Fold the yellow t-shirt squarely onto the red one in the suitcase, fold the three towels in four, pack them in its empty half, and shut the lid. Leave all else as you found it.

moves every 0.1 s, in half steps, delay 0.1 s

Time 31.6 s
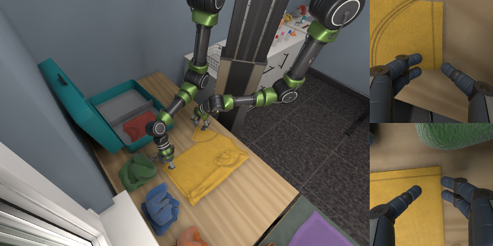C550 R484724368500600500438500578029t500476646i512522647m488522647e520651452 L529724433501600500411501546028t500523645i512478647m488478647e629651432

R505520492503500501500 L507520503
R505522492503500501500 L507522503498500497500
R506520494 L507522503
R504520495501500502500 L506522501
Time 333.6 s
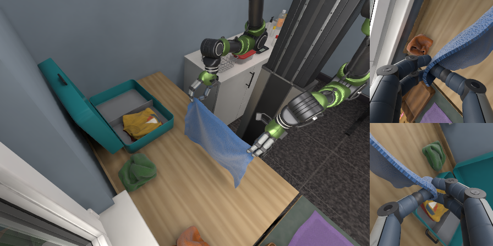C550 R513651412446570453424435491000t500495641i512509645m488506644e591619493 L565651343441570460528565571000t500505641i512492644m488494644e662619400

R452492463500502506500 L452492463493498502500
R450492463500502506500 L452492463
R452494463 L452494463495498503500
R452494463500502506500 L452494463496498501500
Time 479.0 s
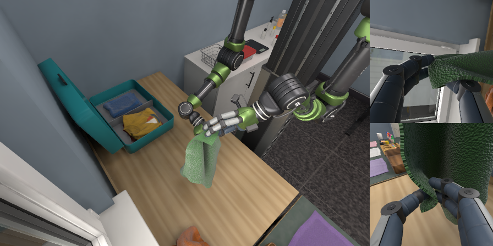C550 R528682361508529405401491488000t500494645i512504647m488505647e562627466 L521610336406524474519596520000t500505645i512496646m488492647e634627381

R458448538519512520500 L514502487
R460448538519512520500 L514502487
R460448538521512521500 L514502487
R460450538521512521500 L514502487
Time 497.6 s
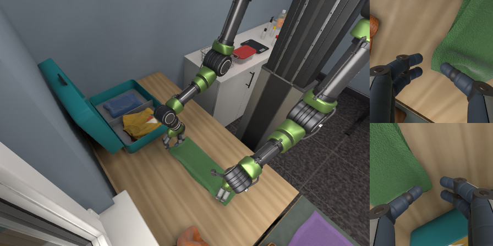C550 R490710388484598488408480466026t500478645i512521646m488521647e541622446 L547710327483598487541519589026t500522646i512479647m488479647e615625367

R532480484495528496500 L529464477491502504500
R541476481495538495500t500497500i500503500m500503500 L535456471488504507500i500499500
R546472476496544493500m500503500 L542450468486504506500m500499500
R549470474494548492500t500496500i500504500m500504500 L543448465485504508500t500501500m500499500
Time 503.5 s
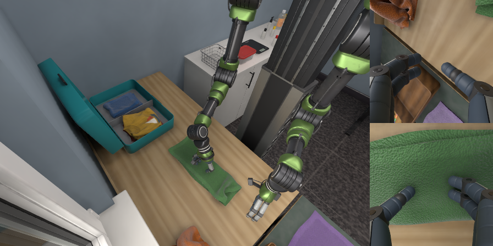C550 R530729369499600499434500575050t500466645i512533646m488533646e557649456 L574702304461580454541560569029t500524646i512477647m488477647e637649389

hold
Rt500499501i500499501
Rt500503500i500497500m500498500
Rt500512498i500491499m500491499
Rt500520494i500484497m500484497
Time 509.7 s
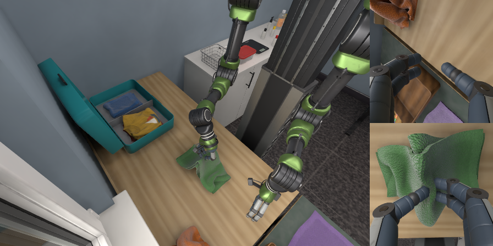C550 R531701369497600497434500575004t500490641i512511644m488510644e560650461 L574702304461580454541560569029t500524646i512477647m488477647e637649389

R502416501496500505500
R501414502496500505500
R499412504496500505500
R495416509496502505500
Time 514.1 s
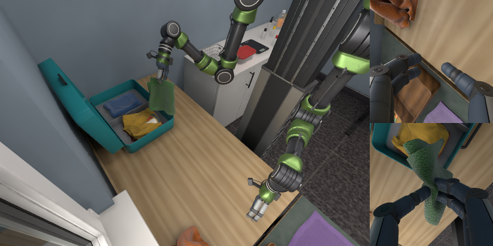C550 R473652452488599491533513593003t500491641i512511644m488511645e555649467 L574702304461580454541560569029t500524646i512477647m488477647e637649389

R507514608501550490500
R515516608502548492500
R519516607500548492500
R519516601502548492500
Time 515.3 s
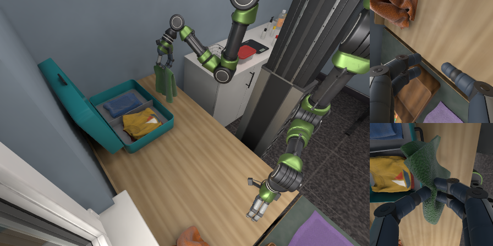C550 R476658485495600495576507564002t500492641i512511645m488511645e558650468 L574702304461580454541560569029t500524646i512477647m488477647e636649389

hold
B501494500
B502483500
R501500504 B504468500
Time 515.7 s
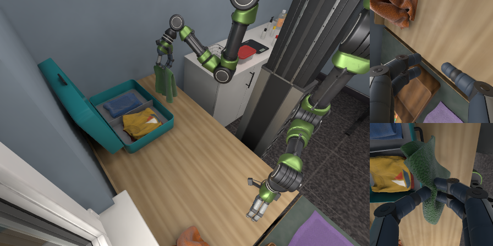C550 R476657485495600496576507565002t500492641i512511645m488511645e556650469 L573702305461580454541559569029t500524646i512477647m488477647e635649391

Ri500478489 B506455501
B508446501
B508442501
B508442500
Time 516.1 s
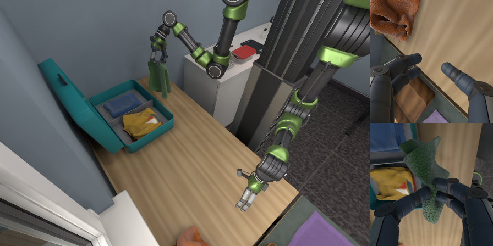C550 R462658499495600495576507565002t500492641i512511645m488511645e542650484 L560702318461580454541560569029t500524646i512477647m488477647e620649405

B507447500
B506457500
B504469501
B502483501
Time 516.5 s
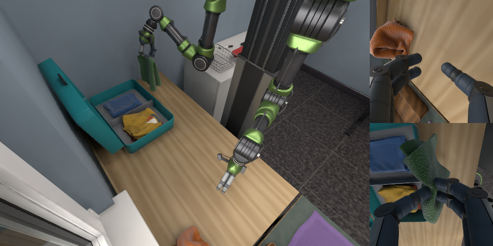C550 R447658514495600495576507565002t500492641i512511645m488511645e529650497 L545701333462580454541560569029t500524646i512477647m488477647e607649419

hold
hold
hold
hold
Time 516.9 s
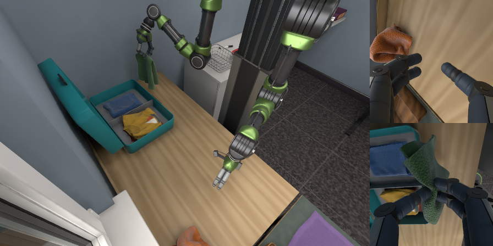C550 R446657515495600496576507565002t500492641i512511645m488511645e528650498 L544702334461580454541560569029t500524646i512477647m488477647e606649420

hold
hold
hold
hold
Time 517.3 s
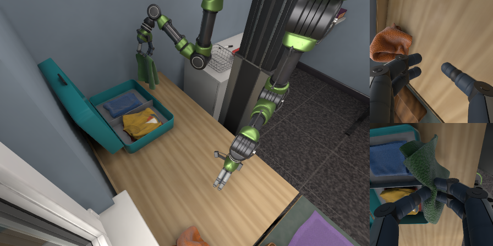C550 R445658515495600495576507565002t500492641i512511645m488511645e528650498 L543702335461580454541560569029t500524646i512477647m488477647e606649420

hold
hold
hold
hold
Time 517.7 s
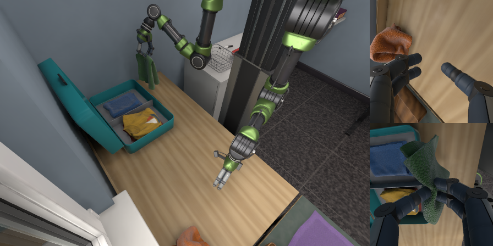C550 R446658515495600496576507565002t500492641i512511645m488511645e528650498 L544702335461580454541560569029t500524646i512477647m488477647e606649420

hold
hold
hold
hold
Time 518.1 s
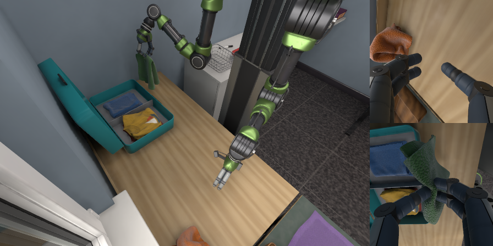C550 R446658515495600495576507565002t500492641i512511645m488511645e528650498 L544702335461580454541560569029t500524646i512477647m488477647e606649420

hold
hold
hold
hold
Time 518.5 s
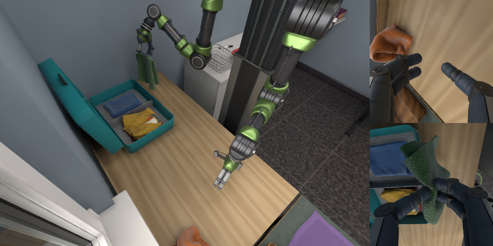C550 R446658515495600495576507565002t500492641i512511645m488511645e528650498 L544702335461580454541560569029t500524646i512477647m488477647e606649420

hold
hold
hold
hold
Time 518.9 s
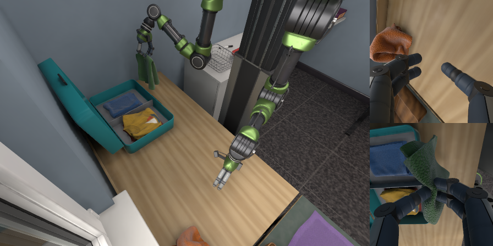C550 R446658515495600495576507565002t500492641i512511645m488511645e528650498 L544702335461580454541560569029t500524646i512477647m488477647e606649420

hold
hold
R500514500
R496528499
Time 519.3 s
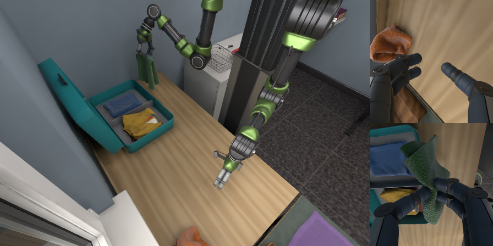C550 R446658515495600495576507565002t500492641i512511645m488511645e528650498 L544702335461580454541560569029t500524646i512477647m488477647e606649420

R493546496501500498500
R488552492502500499500
R481554486
R473550480
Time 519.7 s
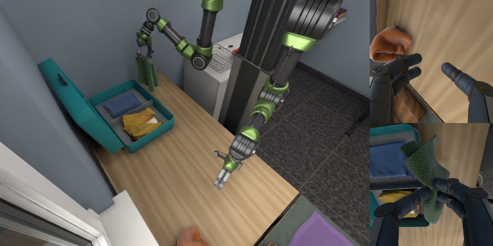C550 R444665514496600496576506565002t500492641i512511645m488511645e530650497 L544702335461580454541560569029t500524646i512477647m488477647e606649420

R463544470
R457536462499502502500
R450530456
R449526454499502504500
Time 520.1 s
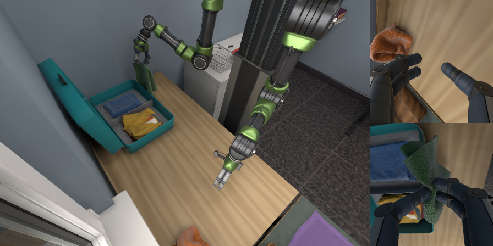C550 R438672510496600497576505565002t500492641i512511645m488511645e529650497 L544702335461580454541560569029t500524646i512477647m488477647e606649420

R447526453
R447528453
R447530453
R449530454500500500500
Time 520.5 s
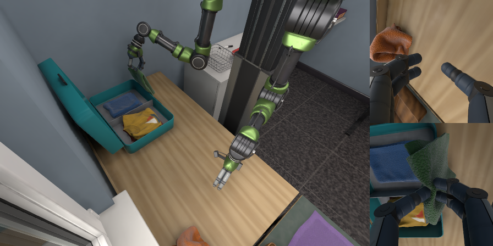C550 R429676502495600496576506565002t500492641i512511645m488511645e525649498 L544702335461580454541560569029t500524646i512477647m488477647e606649420

R449532454
R449532454
R449534454500500500500
R450534456
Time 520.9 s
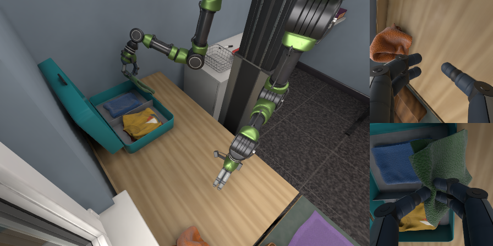C550 R421682495495600497576506565002t500492641i512511645m488511645e519649498 L544702335461580454541560569029t500524646i512477647m488477647e606649420

R450538456501500498500
R452538457503500497500
R452542457
R452542457503500497500
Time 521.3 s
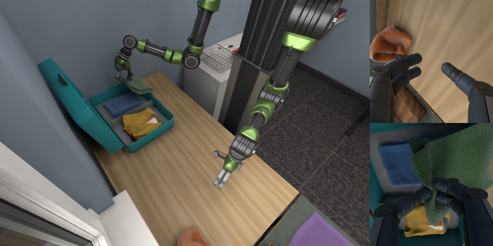C550 R412688488497600498576504565002t500492641i512511645m488511645e512648497 L544702335461580454541560569029t500524646i512477647m488477647e606649420

R454544458503500497500
R453544459503502497500
R453544459503502497500
R453544459
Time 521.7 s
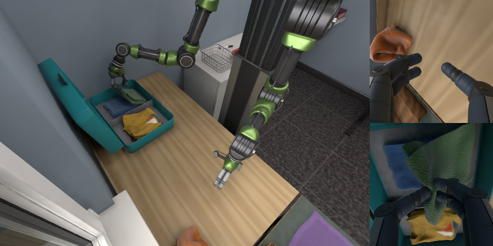C550 R405696481499600500576501565002t500492641i512511645m488511645e504646495 L544702335461580454541560569029t500524646i512477647m488477647e606649420

R455546460503500497500
R455546460
R457548461503500497500t500522487
R457548461503500497500
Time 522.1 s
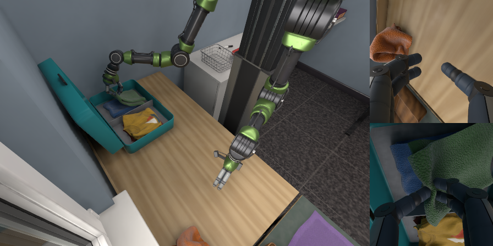C550 R397703475502600501576498565002t500492641i512511645m488511646e495642493 L544702335461580454541560569029t500524646i512477647m488477647e606649420

R461548464503500497500
R462548466504500495500
R469544470
R474536476503500497500
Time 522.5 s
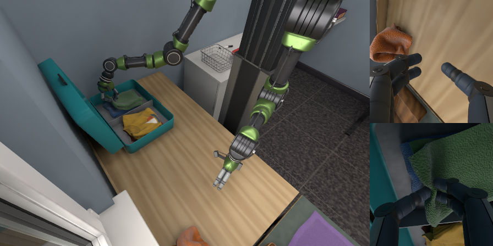C550 R391711469504600503576495565002t500492641i512511645m488511646e484637490 L544702335461580454541560569029t500524646i512477647m488477647e606649420

R484524485
hold
hold
R502498499
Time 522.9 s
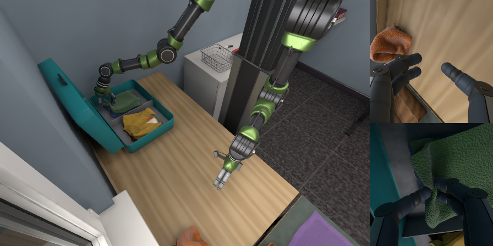C550 R388716466506600504576493565002t500492641i512511645m488511646e480634488 L543702335461580454541560569029t500524646i512477647m488477647e606649420

hold
hold
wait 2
R500502500
R500506500
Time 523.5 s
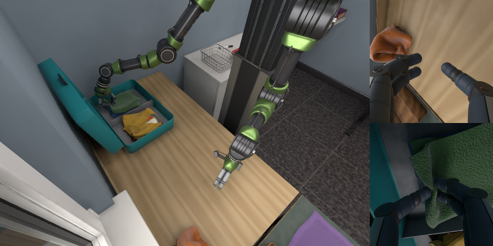C550 R388716466505600504576493565002t500492641i512511645m488511646e480634488 L544702335461580454541560569029t500524646i512477647m488477647e606649420

R499514498501500498500
R499520498
R497520495502500499500
R499518498
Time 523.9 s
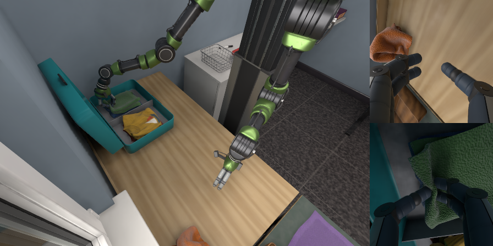C550 R387719466506600505576492565002t500492641i512511645m488511646e477632488 L544702335461580454541560569029t500524646i512477647m488477647e606649420

hold
hold
hold
hold
R502500501
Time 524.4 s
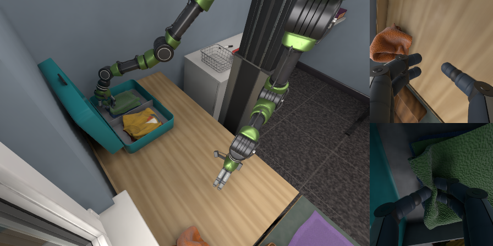C550 R387720466506600505576492565002t500492641i512511645m488511646e476631487 L544702335461580454541560569029t500524646i512477647m488477647e606649420

R501498498t500516492i500484493m500483492
Rt500499500i500500498m500499498
R501498498t500483504i500513501m500513500
Rt500479505i500516502m500516501
Rt500479504i500517502m500517501
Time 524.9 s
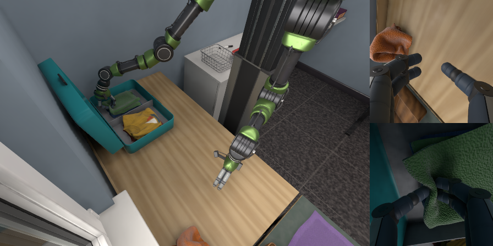C550 R386720465506600505576492565022t500480644i512519646m488519645e476631487 L544702335461580454541560569029t500524646i512477647m488477647e606649420

Rt500489502i500511501m500509501
Rt500497500i500507500m500505500
Rt500502500m500501500
Rm500499500
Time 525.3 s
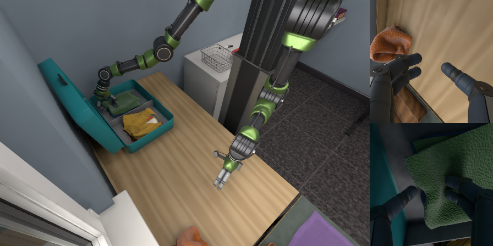C550 R386720465506600505576492565041t500471646i512530646m488528646e476631487 L544702335461580454541560569029t500524646i512477647m488477647e606649420

R504496501
Ri500500501
Ri500498501
Ri500497500
hold
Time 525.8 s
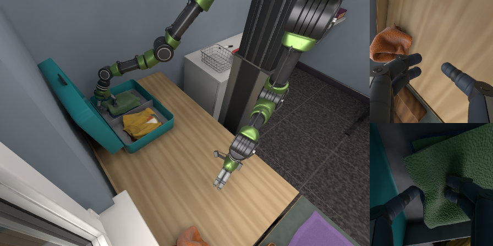C550 R387720465506600505576492565039t500472646i512528647m488527646e476631487 L544702335461580454541560569029t500524646i512477647m488477647e606649420

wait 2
R502484501498500501500i500499500
R502470499497500503500
R505454497494500507500
R509446496493498508500
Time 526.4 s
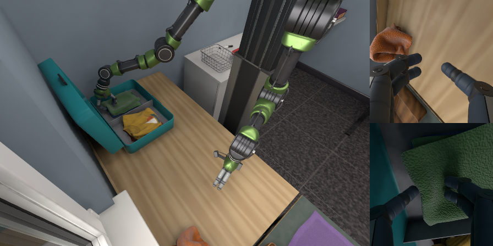C550 R386716465505600504576494565038t500472646i512527647m488527646e479633488 L543702335461580454541560569029t500524646i512477647m488477647e606649420

R517438499493494510500
R521434498493490510500
R528434498493488508500
R528438496493486508500
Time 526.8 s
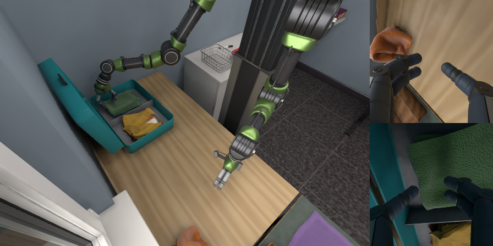C550 R389707465499600500573501568038t500472646i512527647m488527646e487638489 L544702335461580454541560569029t500524646i512477647m488477647e606649420

R528446498494488507500
R524454497494490505500
R517468499497494503500
hold
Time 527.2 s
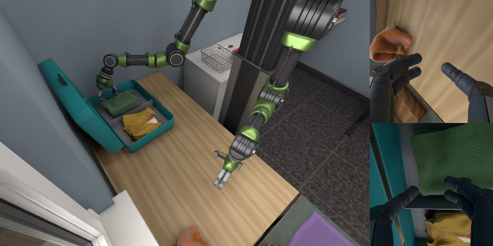C550 R393699464496600497569505572038t500472646i512527647m488527646e493641491 L544702335461580454541560569029t500524646i512477647m488477647e606649420

hold
hold
hold
R510492493499492502500
R520484487499484504500
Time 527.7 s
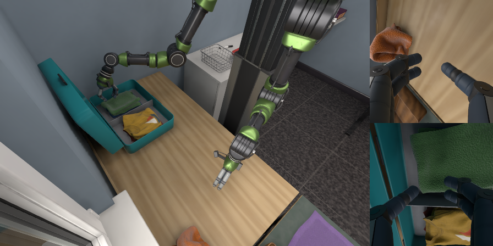C550 R393698464496600497568505573038t500472646i512527647m488527646e493642491 L544702335461580454541560569029t500524646i512477647m488477647e606649420

R531476478498472508500
R539470474497462510500
R544466471497454512500
R547464468499452512500
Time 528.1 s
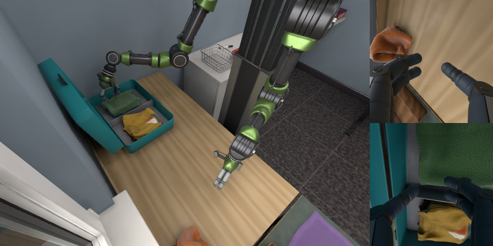C550 R398694460492600495554509584038t500472646i512527647m488527646e498643491 L544702335461580454541560569029t500524646i512477647m488477647e606649420

R549464466499450512500
R552466465499450512500
R554468466499450510500
R554472464499450510500
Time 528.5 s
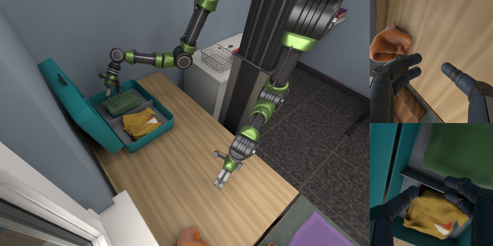C550 R406689455487599491528512595038t500472646i512527647m488527646e503645491 L544702335461580454541560569029t500524646i512477647m488477647e606649420

R557476460502450509500
R560480457504450509500
R565484456504452509500
R565486456504452509500
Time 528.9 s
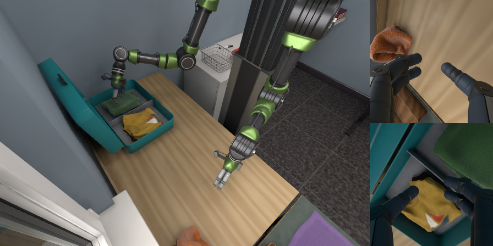C550 R415686448484598489501511599038t500472646i512527647m488527646e507646491 L544702335461580454541560569029t500524646i512477647m488477647e606649420

R565486454504452509500
R565486454505450510500
R563486456505450510500
R560486459505452510500
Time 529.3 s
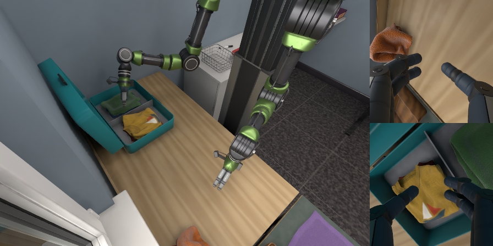C550 R425684441481597487474508596038t500472646i512527647m488527646e511647490 L544702335461580454541560569029t500524646i512477647m488477647e606649420

R554490464504458507500
R546490470503466505500
R531494480
hold
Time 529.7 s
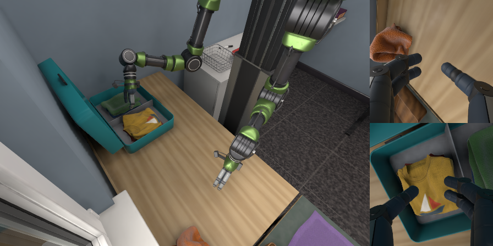C550 R432682435481597485455505589038t500472646i512527647m488527646e514648489 L544702334461580454541560569029t500524646i512477647m488477647e606649420

R507498498500496500500
hold
hold
R502498501
R502500501t500498500i500501500m500502500
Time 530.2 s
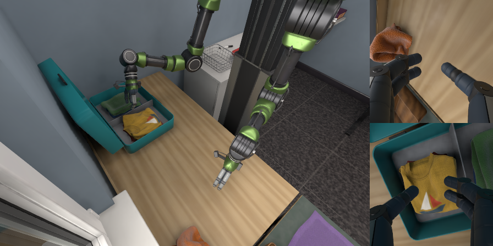C550 R433682435481597485453505588038t500472646i512527647m488527646e514648489 L544702335461580454541560569029t500524646i512477647m488477647e606649420

R501504498
R501508496t500495500i500505500m500505500
R500512494502498499500
R500512494t500494500i500507500m500507500
R500514494502498499500
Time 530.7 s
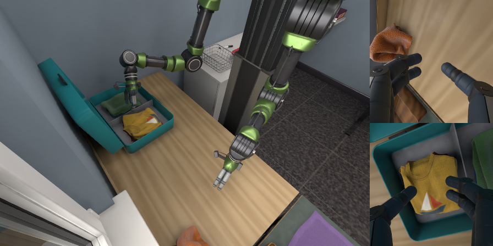C550 R433684434481597485453504588046t500468646i512531647m488531646e513648489 L544702335461580454541560569029t500524646i512477647m488477647e606649420

R500516494502498499500t500493500i500507500m500507500
R498516493
R498516493502496499500t500493500i500507500m500507500
R500516494
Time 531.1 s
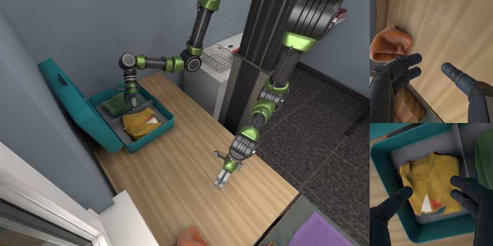C550 R432686433482598487452503588060t500461646i512538647m488538646e512647488 L544702335461580454541560569029t500524646i512477647m488477647e606649420

R500516492502496499500t500493500i500507500m500507500
R500516492
R500518492501498498500t500493500i500507500m500507500
R500518492501498498500
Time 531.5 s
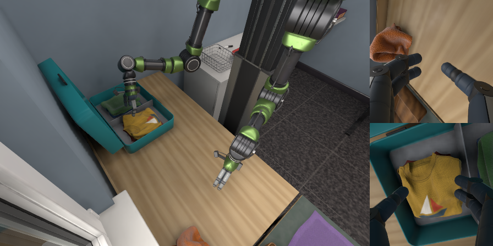C550 R432689431483598488450503587073t500454646i512544647m488544646e511647487 L544702335461580454541560569029t500524646i512477647m488477647e606649420

R500518494502496499500t500493500i500507500m500507500
R498520493502496499500
R498522493502496499500t500493500i500507500m500507500
R500526494503498497500
